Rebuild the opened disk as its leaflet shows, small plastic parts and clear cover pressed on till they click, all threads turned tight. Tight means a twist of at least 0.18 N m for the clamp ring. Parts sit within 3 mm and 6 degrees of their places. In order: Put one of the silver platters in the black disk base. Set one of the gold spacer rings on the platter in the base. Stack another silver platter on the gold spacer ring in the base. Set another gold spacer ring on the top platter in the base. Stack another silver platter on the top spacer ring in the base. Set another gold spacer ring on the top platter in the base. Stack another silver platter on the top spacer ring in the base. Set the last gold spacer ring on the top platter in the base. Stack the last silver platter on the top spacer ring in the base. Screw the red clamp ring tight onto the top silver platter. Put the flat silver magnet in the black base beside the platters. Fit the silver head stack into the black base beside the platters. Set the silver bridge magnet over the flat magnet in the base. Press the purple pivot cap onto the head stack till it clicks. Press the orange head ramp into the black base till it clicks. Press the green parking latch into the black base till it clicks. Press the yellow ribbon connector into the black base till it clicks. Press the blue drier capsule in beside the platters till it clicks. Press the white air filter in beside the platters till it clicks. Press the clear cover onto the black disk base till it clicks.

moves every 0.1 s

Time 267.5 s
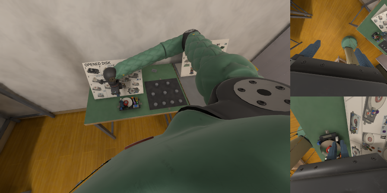C558 R451667361499600500487500599013e569585396 L331535274500600500586500551110e325517153 E468558

R506451523
R507452528
R508454533
R509455535
R510458538
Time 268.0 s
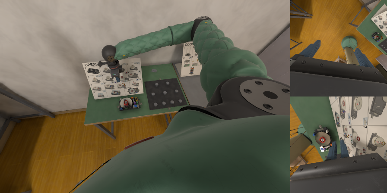C558 R455643377499600500487500599013e578570397 L331535274500600500586500551110e325517153 E468558

R509460539e509478501
R510461541e509476501
R510463541e509481500
R512468543e509487499
R514471546e508487499
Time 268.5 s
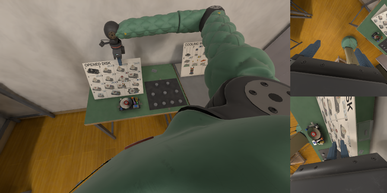C558 R460625399500600499487501599013e586560396 L331535274500600500586500551110e325518153 E468558

R516480548
R516488550501500500500
R515503549
R514515547
R512528542
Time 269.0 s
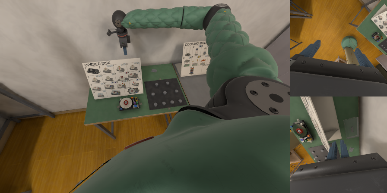C558 R467625424500600500487500599013e590558395 L330535274500600500586500551110e325518153 E468558

R510536538
R508542533
R507546530e485519502
R506548525e484518502
R505548521
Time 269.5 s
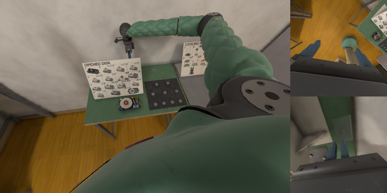C558 R471649440500600500487500599013e587566395 L330535274500600500586500551110e325518152 E468558

R504547517
R503546513
R502540509
R502535505
R502526503
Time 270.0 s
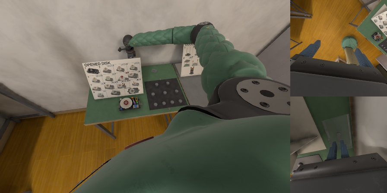C558 R472671446500600500487500599013e582576395 L330535274500600500586500551110e325518152 E468558

R502520501
R502512500
R502507499
R501501500
hold
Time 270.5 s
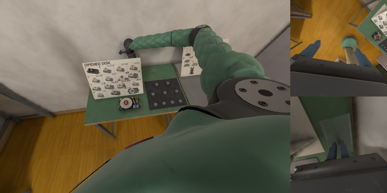C558 R472676446500600500487500599013e581579394 L330535274500600500586500551110e325518152 E468558

hold
hold
R501502499500500500517
R501506499
R501510499
R502511500
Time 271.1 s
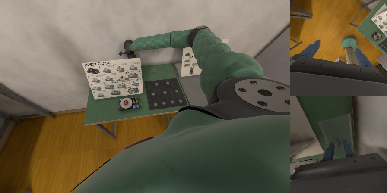C558 R471679446500600500487500599030e580580394 L330535274500600500586500551110e325518152 E468558

R502511500
R502510500
R501507499
R501505499
hold
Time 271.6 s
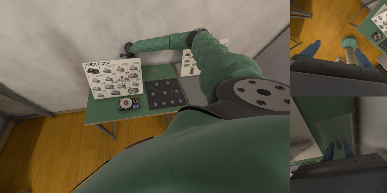C558 R472684446500600500487500599030e579583394 L331535274500600500586500551110e325518152 E468558

hold
hold
R501499500500500500470
hold
hold
hold
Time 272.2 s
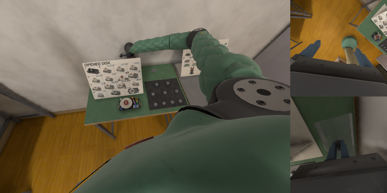C558 R472684446500600500487500599013e578583394 L331535274500600500586500551110e325518152 E468558

hold
hold
R502496499
R502491499
R503482499e496492503
R506471498
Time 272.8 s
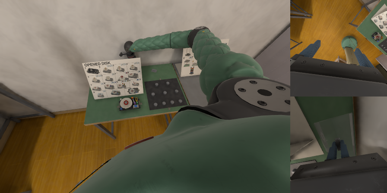C558 R472679446500600500487500599013e580581394 L331535274500600500586500551110e325518152 E468558

R515463496
R525461493
R535463490
R544469487
R551475484
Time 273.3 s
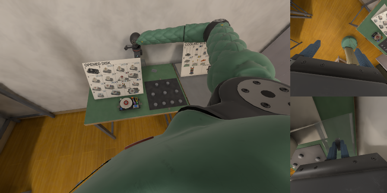C558 R488661441500600501487499599013e597571391 L331535274500600500586500551110e325518152 E468558

R552482483
R552485480
R551487476e541489481
R548488471e541488479
R544489465e538489478
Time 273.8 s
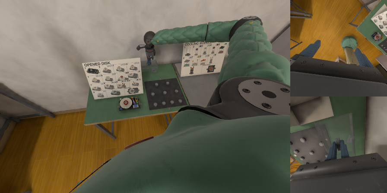C558 R513654428500600501487499599013e622564380 L330535274500600500586500551110e325518153 E468558

R539489459
R531489453
R523492449
R517493447
R508495445
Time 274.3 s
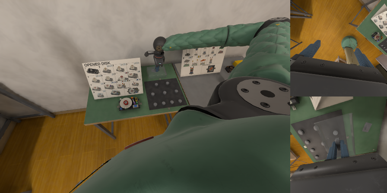C558 R526650403500600501487499599013e641560366 L330535274500600500586500551110e324518153 E468558

R498497444
R488500446
R479503449e485506513
R470506452
R463508457
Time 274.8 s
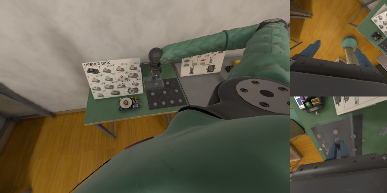C558 R515652377500600501487499599013e638562368 L330535274500600500586500551110e324517154 E468558

R459511463
R455512466e450520532
R455512470
R453512471
R454513474
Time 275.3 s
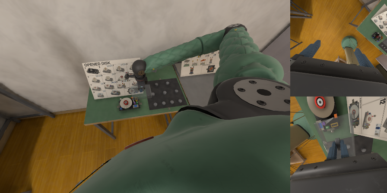C558 R492659361500600500487500599013e615573383 L330535274500600500586500551110e325517153 E468558

R455513476e443523521
R461512478e448519517
R468510481e457516512
R475510486
R481509489
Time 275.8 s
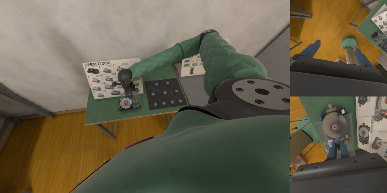C558 R474666351500600500487500599013e591583391 L330535274500600500586500551110e325517153 E468558

R488507492
R494504496
R498502498
hold
hold
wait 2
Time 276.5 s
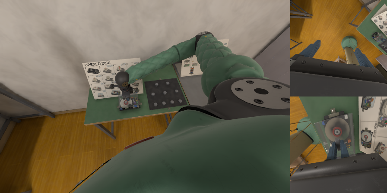C558 R470668350500600500487500599013e586586392 L330535274500600500586500551110e325517153 E468558

hold
R502499500
hold
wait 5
R501500499
R500503499
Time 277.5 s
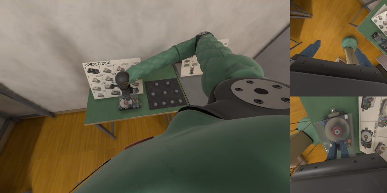C558 R470668350500600500487500599013e586586392 L330535274500600500586500551110e325517153 E468558

R500507500
R501510500
R502511500
R502511500
R502509500
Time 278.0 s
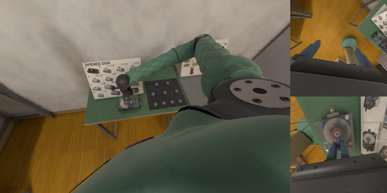C558 R470674350500600500487500599013e586589391 L330535274500600500586500551110e325517153 E468558

R501508499
R501506499
R501505499
R501504500
R502505500
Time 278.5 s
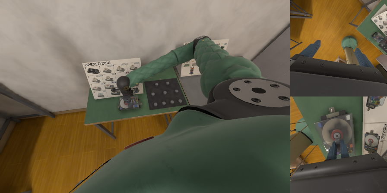C558 R470677350500600500487500599013e585591390 L330535274500600500586500551110e325517153 E468558

R502506500
R502510500e496502501
R502512500
R502514500
hold
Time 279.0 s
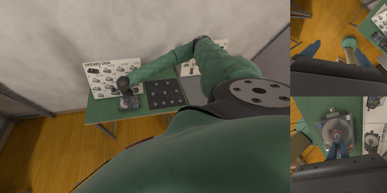C558 R470678351500600500487500599013e584590392 L330535275500600500586500551110e325517155 E468558

hold
R502509500
R502504500
R502501500
R502499500
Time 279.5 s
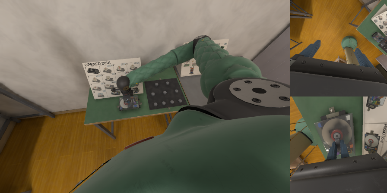C558 R470677350500600500487500599013e585590391 L330535275500600500586500551110e325517154 E468558

hold
R502498500
hold
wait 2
R502498500500500500515
hold
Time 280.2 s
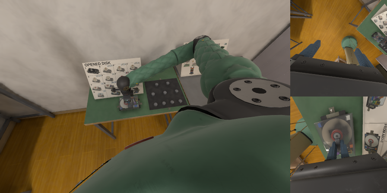C558 R470678350500600500487500599013e585590391 L331535274500600500586500551110e325517153 E468558

hold
hold
R501497499
R501493499
R501484499
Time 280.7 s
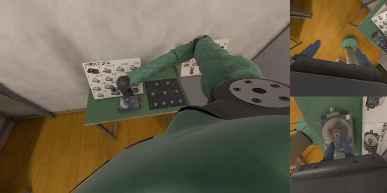C558 R470676350500600500487500599028e585590391 L330535274500600500586500551110e325517153 E468558

R501474500
R501465500
R502459500e500480506
R502459499e499479506
R501464499
